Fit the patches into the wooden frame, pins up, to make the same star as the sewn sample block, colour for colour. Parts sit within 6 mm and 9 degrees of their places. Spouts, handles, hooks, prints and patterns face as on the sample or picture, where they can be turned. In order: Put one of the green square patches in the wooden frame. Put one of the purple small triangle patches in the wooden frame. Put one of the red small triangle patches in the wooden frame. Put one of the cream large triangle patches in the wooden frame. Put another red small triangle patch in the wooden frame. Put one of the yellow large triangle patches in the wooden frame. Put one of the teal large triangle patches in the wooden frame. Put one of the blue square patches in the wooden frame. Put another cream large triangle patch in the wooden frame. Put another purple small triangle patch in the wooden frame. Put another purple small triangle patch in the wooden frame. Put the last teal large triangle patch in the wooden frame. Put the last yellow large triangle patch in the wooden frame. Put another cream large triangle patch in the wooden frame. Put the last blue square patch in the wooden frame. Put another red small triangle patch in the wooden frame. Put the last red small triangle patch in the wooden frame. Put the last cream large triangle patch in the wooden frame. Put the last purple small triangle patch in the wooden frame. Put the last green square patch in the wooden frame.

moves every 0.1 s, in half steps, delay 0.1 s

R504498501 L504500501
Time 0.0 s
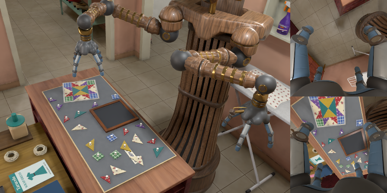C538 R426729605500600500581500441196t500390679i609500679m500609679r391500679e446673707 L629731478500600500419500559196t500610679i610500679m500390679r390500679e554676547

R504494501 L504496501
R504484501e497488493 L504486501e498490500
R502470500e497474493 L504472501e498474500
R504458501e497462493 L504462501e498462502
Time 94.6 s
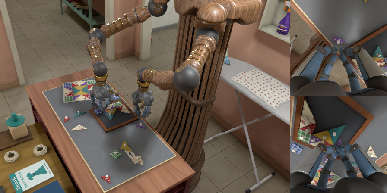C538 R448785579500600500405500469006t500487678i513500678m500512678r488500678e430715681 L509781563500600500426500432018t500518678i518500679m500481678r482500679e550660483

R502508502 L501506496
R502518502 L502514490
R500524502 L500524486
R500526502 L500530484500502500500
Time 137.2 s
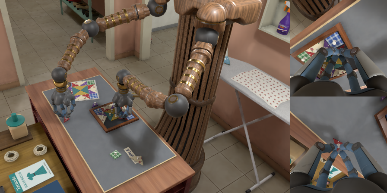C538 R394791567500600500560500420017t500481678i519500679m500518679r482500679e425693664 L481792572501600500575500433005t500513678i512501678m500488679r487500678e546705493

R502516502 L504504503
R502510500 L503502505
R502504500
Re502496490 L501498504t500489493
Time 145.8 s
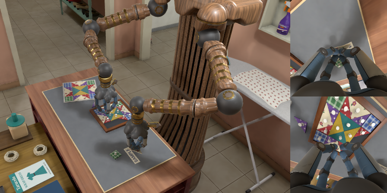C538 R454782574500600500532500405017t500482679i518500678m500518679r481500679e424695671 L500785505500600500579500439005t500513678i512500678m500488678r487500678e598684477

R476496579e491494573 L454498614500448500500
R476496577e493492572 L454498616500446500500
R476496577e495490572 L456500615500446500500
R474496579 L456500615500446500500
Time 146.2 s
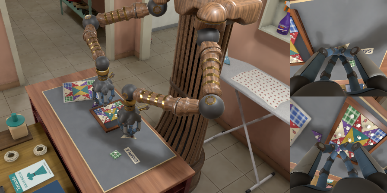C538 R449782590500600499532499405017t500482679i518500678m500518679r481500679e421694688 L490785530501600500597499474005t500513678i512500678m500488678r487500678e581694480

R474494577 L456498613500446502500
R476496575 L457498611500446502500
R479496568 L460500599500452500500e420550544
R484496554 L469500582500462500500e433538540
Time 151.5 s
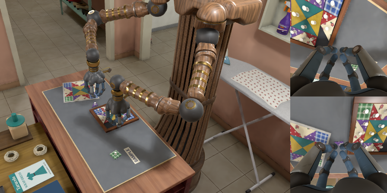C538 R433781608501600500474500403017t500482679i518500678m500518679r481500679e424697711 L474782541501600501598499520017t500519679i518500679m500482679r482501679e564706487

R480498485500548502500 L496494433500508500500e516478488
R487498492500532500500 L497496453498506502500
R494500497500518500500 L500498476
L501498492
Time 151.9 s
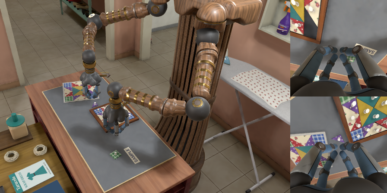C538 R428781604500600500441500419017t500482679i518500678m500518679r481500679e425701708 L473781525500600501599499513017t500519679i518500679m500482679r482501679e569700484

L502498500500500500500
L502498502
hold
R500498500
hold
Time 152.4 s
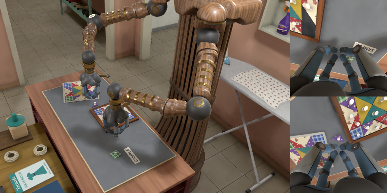C538 R428781604500600500439500421017t500482679i518500678m500518679r481500679e425701708 L473781524500600501599500512017t500519679i518500679m500482679r482501679e569700484

R502498502
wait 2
L502498502
R502498500500502500500
hold
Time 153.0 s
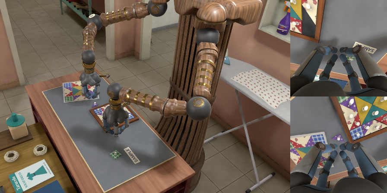C538 R428781604500600500439500421017t500482679i518500678m500518679r481500679e425701708 L473781524500600501599500512017t500519679i518500679m500482679r482501679e569700484

R502500502
R506506503
R512514502
R518524503
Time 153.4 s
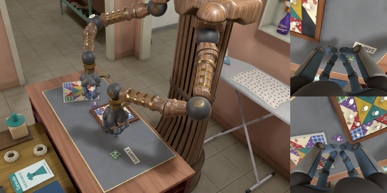C538 R429782604500600500438500421017t500482679i518500678m500518679r481500679e425702708 L473781524500600501599500512017t500519679i518500679m500482679r482501679e569700484

R522532503
R520536503e505514497
R514536502e505516495
R508534503e507518495
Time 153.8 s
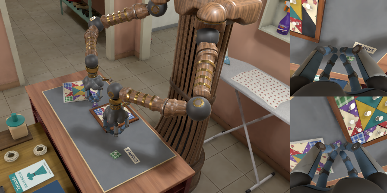C538 R432789604500600500438500421017t500482679i518500678m500518679r481500679e427705708 L473781524500600501599500512017t500519679i518500679m500482679r482501679e569700484

R504528503
R500518502
R502510502
R502504502
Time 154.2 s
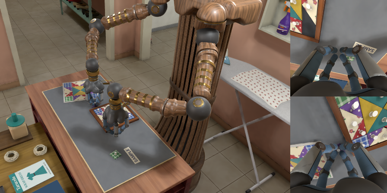C538 R433795605500600500438500421017t500482679i518500678m500518679r481500679e428708708 L473781524500600501599500512017t500519679i518500679m500482679r482501679e569700484

hold
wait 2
Rt500505500i496500501m500495500r505500500
hold
Rt500506500i495500500m500494500r505500500
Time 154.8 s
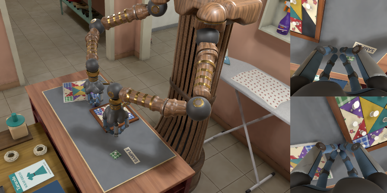C538 R433795605500600500438500421013t500484679i517500679m500517679r483500679e428709708 L473781524500600501599500512017t500519679i518500679m500482679r482501679e569700484

Rt500506500i494500500m500494500r506500500
Rt500501500i494500500m500499500r506500500
Rt500503498i496500498m500495497r504500498
Rt500508495i490500493m500489493r509500493
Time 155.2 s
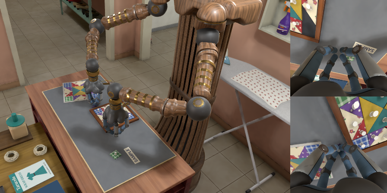C538 R433795605500600500438500421008t500487680i513500681m500514680r487500681e428709708 L473781524500600501599500512017t500519679i518500679m500482679r482501679e569700484

Rt500512492i485500489m500483489r515500489
R502494500t500513492i483500489m500482489r517500489
R502484502t500512493r516500490
R502470502t500511494i484500491 L502498502
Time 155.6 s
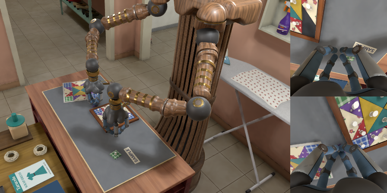C538 R433795604500600500438500421005t500488679i512500679m499513679r487500678e428709708 L473781524500600501599499512017t500519679i518500679m500482679r482501679e569700484

R502458502
R502458498500494500500 L500498500
R505466495500486500500 L500498498
R514480488500472500500e487476480 L501498492500502500500
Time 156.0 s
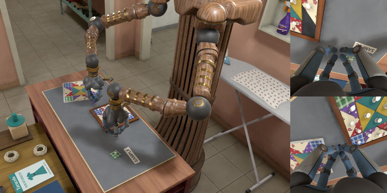C538 R433786604500600500441500419005t500488679i512500679m499513679r487500678e427706708 L473781524500600501599500512017t500519679i518500679m500482679r482501679e569700484

R519492479500454500500e485474467 L500498486
R527496468500434500500e485474455 L499498480500502500500
R534498461500418500500e484470447 L500498476500504500500
R537498457500408500500e485468439 L500498472
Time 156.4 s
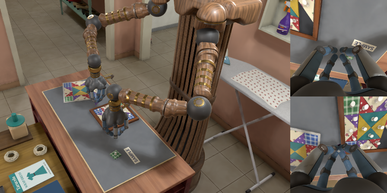C538 R438785598500600500478500402005t500488679i512500679m499513679r487500678e424700702 L472781520501600501599499511017t500519679i518500679m500482679r482501679e569700484

R539500455500402500500e488470435 L500498472498504500500
R539498455498402500500e490468436 L498498471498506500500
R537498455498402500500 L498498471
R539498455500400500500 L500498472500504502500
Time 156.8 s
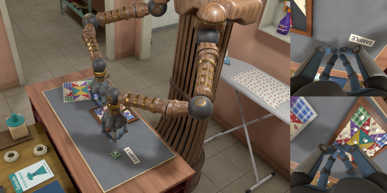C538 R446785588500600500549500413005t500488679i512500679m499513679r487500678e421693689 L472781513501600500600499507017t500519679i518500679m500482679r482501679e570698483

R539498455500400500500e500474431 L500498472500504502500
R539498455500400500500i484499490m501484490r515500491e502472432 L498498471500504500500
R538498453498400500500e506478432 L498498471500504500500
R539498455498400500500e508480436 L498498473500504500500
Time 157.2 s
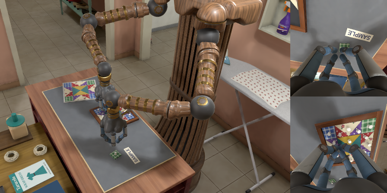C538 R454785578500600501596500472005t500488679i512500679m500513679r487500678e421686674 L472781506501600501600499504017t500519679i518500679m500482679r482501679e572697482

R539498457498402500500e512484435 L498498471498504500500
R537498459500406500500e513484439 L498498473498504500500
R534498461500412500500e515486442 L499496478500504500500
R529498468498426500500e513490453 L499496482500504502500
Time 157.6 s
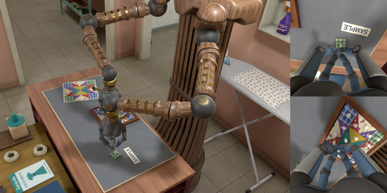C538 R462785567500600501590500544005t500488679i512500679m500513679r487500678e423682660 L471781500501600500600499501017t500519679i518500679m500482679r482501679e572696482

R522498477498446500500e509492469 L500498486
R514498488498466500500 L501498492
R507498495500482500500 L500498498
R502498500500492500500
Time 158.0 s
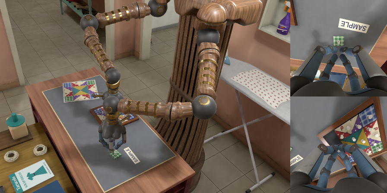C538 R466785562500600500568500573005t500488679i512500679m500513679r487500678e425679652 L471781496500600501600500499017t500519679i518500679m500482679r482501679e573695481

hold
hold
hold
hold
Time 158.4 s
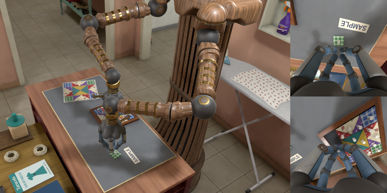C538 R466785562500600500567500575005t500488679i512500679m500513679r487500678e425679651 L471781496500600500600500499017t500519679i518500679m500482679r482501679e573695481

hold
R499498504
Rt500512493i484500490m500484491
hold
hold
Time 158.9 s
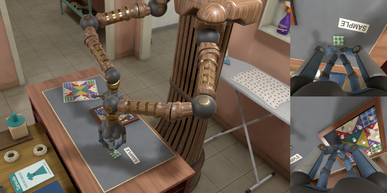C538 R466785562500600500567500574005t500488679i512500679m500513679r487500678e425679651 L471781496500600500600500499017t500519679i518500679m500482679r482501679e573695481

R502506502 L505504505
R502516502 L509514509
R502524502 L512524514
R500526502 L514530516500502500500
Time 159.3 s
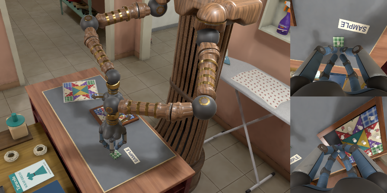C538 R466787562500600500567500575005t500488679i512500679m499513679r487500678e426681651 L472783497500600500600500499017t500519679i518500679m500482679r482501679e574696482

R500524502 L512534514e497514506
R501518504 L508536511
R501512504 L505532507
R501508504 L503528505
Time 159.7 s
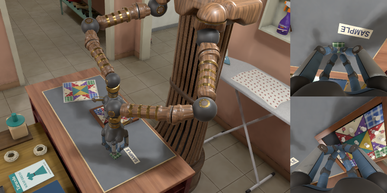C538 R466792562500600501567500575005t500488679i512500679m499513679r487500678e426684651 L474790499500600501600500498017t500519679i518500679m500482679r482501679e575700483

R503504505 L502518502
R503502507 L501510504
R503500509
R503498507
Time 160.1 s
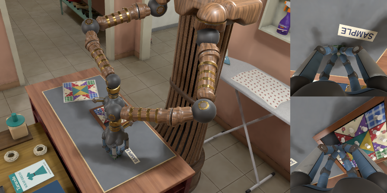C538 R467794563500600501567500574005t500488679i512500679m499513679r487500678e426685651 L474795500500600501600500498017t500519679i518500679m500482679r482501679e575702484

R503498505
hold
hold
hold
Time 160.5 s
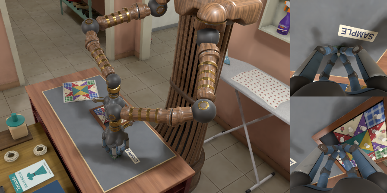C538 R467794563500600500567500574005t500488679i512500679m499513679r487500678e426685651 L474795500500600501600500498017t500519679i518500679m500482679r482501679e575703484

Rt500506497i492500495m500492496r508500496 Lt500495500i496500500m500505500r504499500
Rt500499500i499500500m500499500r501500500
Ri501500500m500501500r499500500 Lt500495500i495500500m500505500r505500500
Rt500499500i501500500m500502500r498500500 Lt500495500i495500500m500505500r505500500
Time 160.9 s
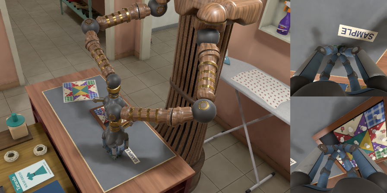C538 R467794563500600500567500574007t500487679i513500679m499513679r487500679e426685651 L474795500500600501600500498011t500515679i516500679m500485679r484500679e575703484

Rt500498499i502500499m500502499r498500499 Lt500499500i495500500m500501500r505500500
Rt500497499i503500499m500503499r497500499 Lt500498499i497500498m500504498r503500498
Rt500496500i504500500m500504500r496500500 Lt500494496i491500494m500510494r509500494
Rm500503500r498500500 Lt500489493i486500490m500516490r515500490
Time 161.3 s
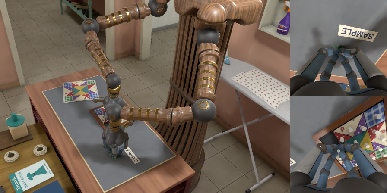C538 R467794563500600500567500574011t500485678i515500678m499515678r485500678e426685651 L474795500500600501600500498008t500514680i514500680m500486680r487500680e575702484

Lt500489493i484500490m500517490r516500490
Rr499500500
R501492504 L502492502
R501484504 L502484502
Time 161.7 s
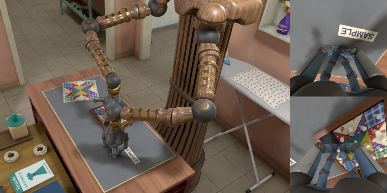C538 R467794563500600500567500574017t500482679i518500679m499518679r482500678e426685651 L474795500500600501600500498005t500512678i513500678m500488679r488500678e575703484

R500472502 L502470502
R500458502e493474503 L499458504
R498454512e490468511 L498456512
R492458523 L496464524500502500500
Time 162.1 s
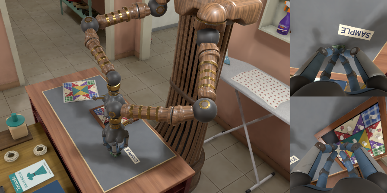C538 R467788563500600500567500574017t500482679i518500679m499518679r481500678e425681652 L474790500500600501600500499005t500512678i513500678m500488679r488500678e576700483

R483466542 L489478545500504500500
R474470565 L483492570500506498500e461500506
R465470584 L478498592500510498500e448504510
R461468593 L476498604500510500500e443510516
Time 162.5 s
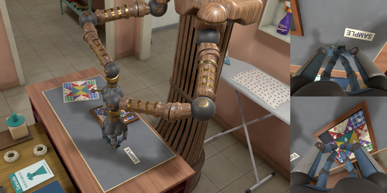C538 R463780572499600500567500574017t500482679i518500679m499518679r481500678e421675661 L472785509500600501600500496005t500512678i513500678m500488679r488500678e572698483

R461466597 L475498608500510500500e438514521
R460466599 L475498608500510500500e434514524
R460466599 L475498608500510500500e431514528
R461466595 L476498606500510500500e430516532
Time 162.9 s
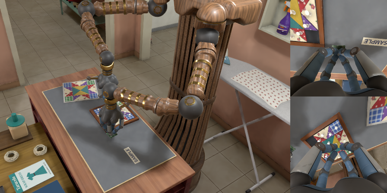C538 R455773593500600500567501574017t500482679i518500679m499518679r481500678e417668684 L466785532501600500599499488005t500512678i513500678m500488679r488500678e559701486

R465470586 L477498594500510500500e437512531
R471476570 L482498576502508500500e447508526
R481484548 L488498553502506502500
R492490525 L496500528
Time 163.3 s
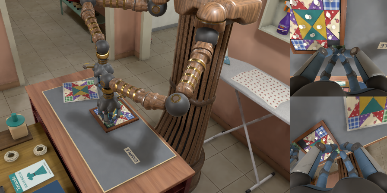C538 R447766611500600500567501575017t500482679i518500679m499518679r481500678e418661705 L461785552501600500598499481005t500512678i513500678m500488679r488500678e546703493

R499494508 L500500510
hold
hold
hold
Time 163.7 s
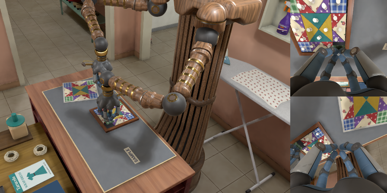C538 R445765615500600500567500574017t500482679i518500679m499518679r481500678e418659709 L460785556500600500598500480005t500512678i513500678m500488679r488500678e544704494

R502500502
hold
hold
hold
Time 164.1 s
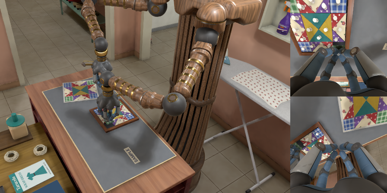C538 R445765615500600500567500574017t500482679i518500679m499518679r481500678e418659709 L460785556500600501598500480005t500512678i513500678m500488679r488500678e544704494

R504500499
hold
R502498500
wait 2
L502506500
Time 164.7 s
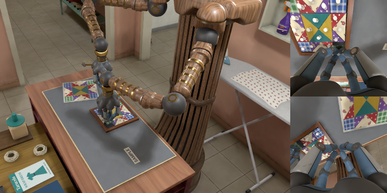C538 R445765615500600500567500574017t500482679i518500679m499518679r481500678e418659708 L460785556500600501598500480005t500512678i513500678m500488679r488500678e544704494

L502516500
L502524498
L502526498
L502524498
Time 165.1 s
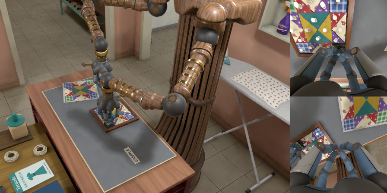C538 R445765615500600500567500574017t500482679i518500679m499518679r481500678e418659708 L460788556500600501598500480005t500512678i513500678m500488679r488500678e544705495

L504518501i486500492m500516490
L504512501
L502508500
hold
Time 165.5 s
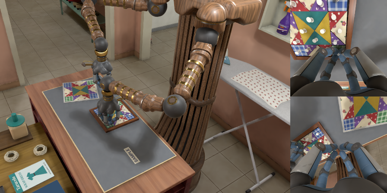C538 R445765615500600500567500574017t500482679i518500679m499518679r481500678e418659708 L460793555500600501598500480005t500512678i513500678m500488678r488500678e545708495

L502502502
hold
hold
hold
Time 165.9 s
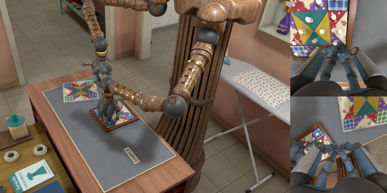C538 R445765615500600500567500574017t500482679i518500679m499518679r481500678e418659708 L460794556500600501598500480005t500512678i513500678m500488678r488500678e545708496

Lt500495497i493500496m500508495r508500495
Lt500499500i499500500m500501500r501500500
Lt500501500i501500500m500499500r499500500
L502498500t500502500i502500500m500499500r498500500
